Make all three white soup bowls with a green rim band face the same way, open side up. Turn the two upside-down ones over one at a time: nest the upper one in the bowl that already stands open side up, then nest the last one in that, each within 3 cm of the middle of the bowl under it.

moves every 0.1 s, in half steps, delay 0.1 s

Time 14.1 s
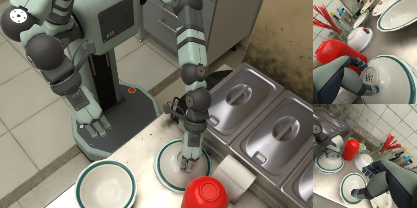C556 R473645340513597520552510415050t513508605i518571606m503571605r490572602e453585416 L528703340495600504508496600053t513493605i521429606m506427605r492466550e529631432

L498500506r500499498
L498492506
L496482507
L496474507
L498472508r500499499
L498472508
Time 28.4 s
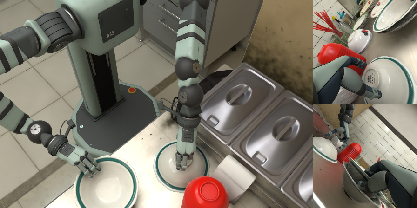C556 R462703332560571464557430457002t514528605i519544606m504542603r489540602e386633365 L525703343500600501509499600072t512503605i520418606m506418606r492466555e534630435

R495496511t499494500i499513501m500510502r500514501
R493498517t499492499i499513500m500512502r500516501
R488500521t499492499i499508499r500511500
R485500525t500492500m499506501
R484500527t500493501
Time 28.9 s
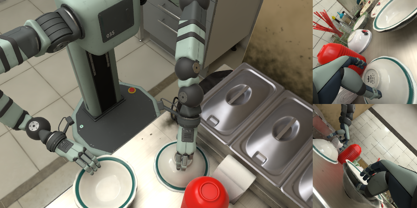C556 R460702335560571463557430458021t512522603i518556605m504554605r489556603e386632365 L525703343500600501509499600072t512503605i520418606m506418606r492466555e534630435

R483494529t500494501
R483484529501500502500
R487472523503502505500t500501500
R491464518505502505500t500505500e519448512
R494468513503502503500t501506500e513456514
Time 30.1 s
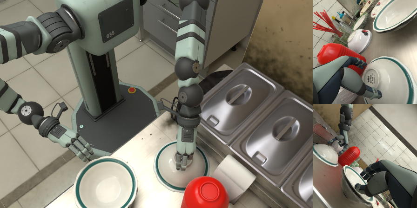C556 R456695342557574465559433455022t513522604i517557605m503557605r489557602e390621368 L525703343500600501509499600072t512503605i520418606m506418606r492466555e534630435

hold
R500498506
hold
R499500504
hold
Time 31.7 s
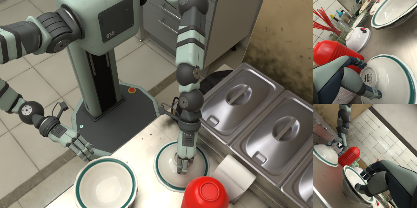C556 R456695342558574465558433455022t513522604i517557605m503557605r489557602e390621368 L526707342500600500509500600072t513503605i520418606m506418606r492466555e534633434

Lt500491501i500503500m500504500r500500498
Lt500486501i500506501m500506500
Lr500500497
Li500504501m500505500
L501504504i500503500r500500498
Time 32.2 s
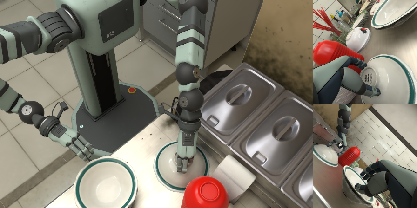C556 R456695342558574465558433455022t513522604i517557605m503557605r489557602e390621368 L525707342500600500509500600063t512497605i520423606m506421606r492466553e534633434

R499500502 Lt501488500i500504500m500506500r500500498
Lt501479498i499509500m499510499r500500498
Lt501476498i499509500m499511499r500500498
Lt501476497i499510500m499512499r500500498
Lt501476496i499510499m500512499r500499498
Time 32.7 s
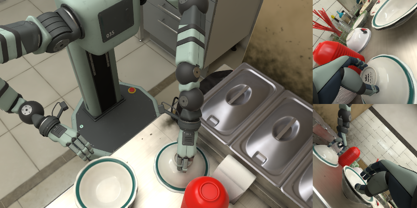C556 R456695342558574465558433455022t513522604i517557605m503557605r489557602e390621368 L526706342500600500509500600055t513493605i520427606m505424605r492466550e534633434

Lm500512499r500499498
hold
Lr500499499
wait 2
L500500506
L498492508
L498484508
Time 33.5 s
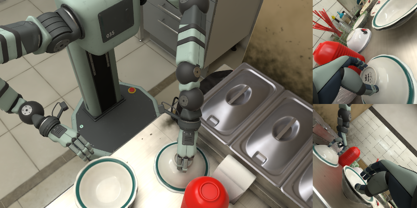C556 R456695342557574465558433455022t513522604i517557605m503557605r489557602e390621368 L525706342500600499509501600053t512492605i520428606m505425605r492464547e534632434

L498478508t502474495i499514499m500516498r500499499
L498476508
L498478508
L498486506
hold
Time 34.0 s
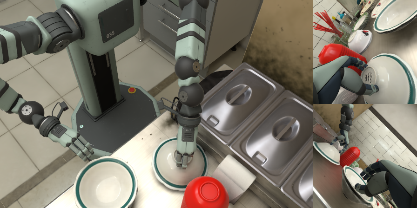C556 R456695342557574465559433455022t513522604i517557605m503557605r489557602e390621368 L525702343500600501509499600052t513492605i520428606m505426605r492463547e534629435

hold
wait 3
L502498507
hold
hold
hold
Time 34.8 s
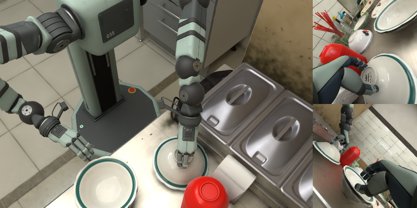C556 R456695342557574465559433455022t513522604i517557605m503557605r489557602e390621368 L525701343500600501509499600052t513492605i520428606m505426605r492463547e534629436

R502480499506504500500t500497500i500503500m500503500r500503500 L496482507498500499500
R509456492514506502500t500494500i500506500m500506500r500507500 L493466509496500501500
R515438490520508502500t500491500i500509500m500509500r500509500 L491452508491500502500
R522428490526512503500t500489500i500511500m500511500r500510500 L489444509491500502500
R528424489530512503500t500491500r500508500 L487432511489500501500
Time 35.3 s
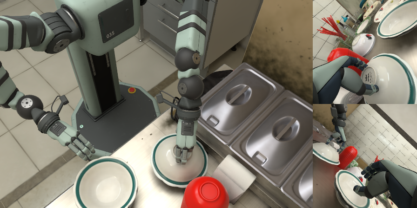C556 R459685340555578471556440444036t513515604i517564605m503564605r489564603e398608373 L524694343500600496509504600052t513492605i520428606m505426605r492463547e535625438

R534422491530514503500 L485420510487500501500
R538424496532514503500e651430591 L482410512485500500500
R543428502533514501500e666460587 L480406513483500501500
R548432506533514501500e660488581 L484416520477500502500
R552434507533514501500e627504578 L488432526468500503500
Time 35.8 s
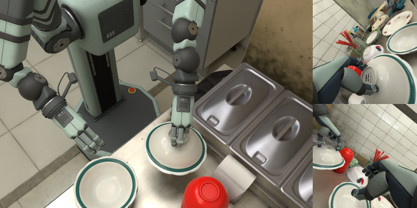C556 R469664338550586490550462422049t513508604i517570605m503570605r489571603e433585397 L519671345499598482508518598052t513492605i520428606m505426605r492463547e536612446

R552436509532514503500 L494452529464502502500
R550438508534514504500 L495468532464502502500e553510540
R549440510533516501500 L495482532464500502500
R549442510533516501500 L497490530465500505500
R549446512533514501500 L499494531465500505500
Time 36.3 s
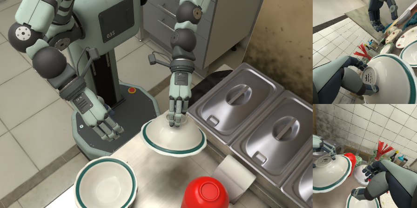C556 R483647340548587511539491408049t513508604i517570605m503570605r489571603e454585417 L518661352496587451508549587052t513492605i520428606m505426605r492463547e548609459

R548450516533514501500 L499498531464500502500t500473495
R544452519533514501500 L497500530464502502500
R541458522533514501500 L498502529464502502500
R540466526533514501500 L498502529464500502500
R539472530532514503500 L498500529463500504500
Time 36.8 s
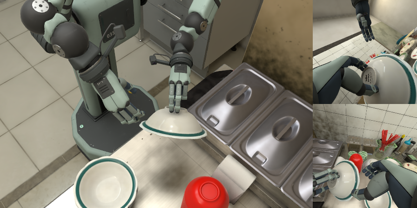C556 R496634346549581532526521406049t513508604i517570605m503570605r489571603e453585420 L518659359494565425507576565052t512493605i520429606m505427605r492463547e559618466

R533478530530512503500 L498500529463502504500
R527484529527510501500 L498500529464502502500
R521488523520508502500 L499500527464500502500
R515492519515506500500 L499498527463500504500
R507496512 L499498525464500502500
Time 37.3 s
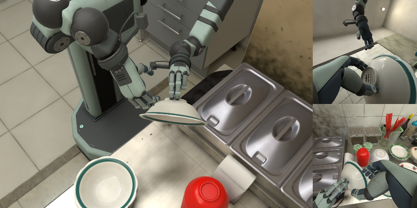C556 R504629352551573546517544412049t513508604i517570605m503570605r489571603e450583416 L519659365492538408503593538052t512493605i520429606m505427605r492463547e566636464

L500498523468500501500e503582490
R497500503500500500500 L498500520472500502500e502582499
R498502501 L499500518477500502500e501570504
L498500516483500501500e499550504
L499498512487500501500e499534504
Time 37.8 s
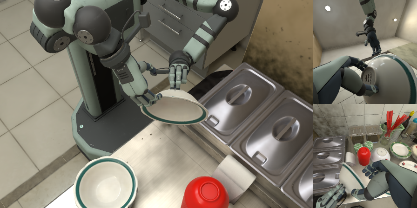C556 R505628353551572547516546413049t513508604i517570605m503570605r489571603e449583416 L519658370492513401501599513052t512493605i520429606m505427605r492463547e567657462

L498498506492502500500e499524504
hold
hold
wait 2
L497498503
R497502503 L493498502
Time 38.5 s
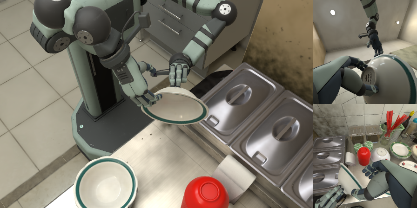C556 R505628353551572547516546413049t513508604i517570605m503570605r489571603e449583416 L520658371491509401501600509052t512493605i520429606m505427605r492463547e567662463

R495502503
hold
R498500501
hold
R501504504t500503500i500498500m500498500r500498500
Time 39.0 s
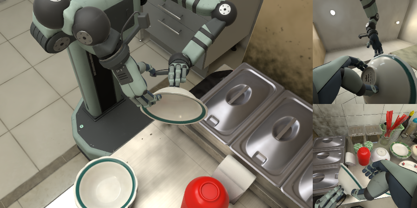C556 R505628353551572547516546413049t513508604i517570605m503570605r489571603e449583416 L519658371491509401501600509052t512493605i520429606m505427605r492463547e567662463

R509524507502506501500t500506500i500494500m500495500r500495500 Lt502472495i499511499m501513497
R520546510504510501500i500495500e543518496
R529552517504508501500t500505500i500495500m500495500r500495500 L499500502
R531548523502506501500t500504500i500495500m500495500r500495500
R524538524t500504500m500495500r500494500e526512505
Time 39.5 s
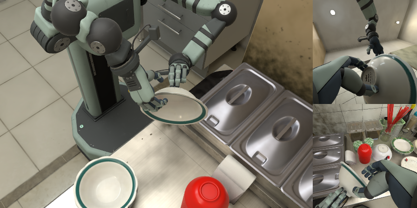C556 R510637355554571546511548413038t513514604i517564605m503564605r489565603e455585418 L519658370491509401501600509052t512493605i520429606m505427605r492463547e567662463

R515526521i500496500m500495500r500494500e509504496
R505512512t500503500i500496500m500495500r500494500
Rt500503500i500496500m500495500r500494500
Rt500504500i500496500m500495500r500494500
Rt500504500i500496500m500495500r500494500
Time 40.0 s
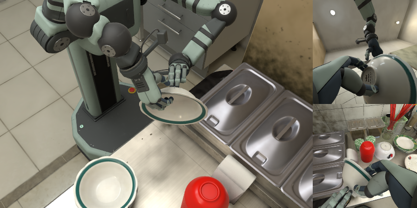C556 R514642358554571545510548413026t513519604i517558605m503557605r489556603e457586421 L519658371491509401501600509052t512493605i520429606m505427605r492463547e567662462

Rt500504500i500496500m500495500r500494500
Rt500504500i500496500m500495500r500494499
Rt499504500i500496500m500495500r500494499
Rt499504500i500496500m500495500r500494500 Lt503472495
Rt500504500i500496500m500495500r500495500
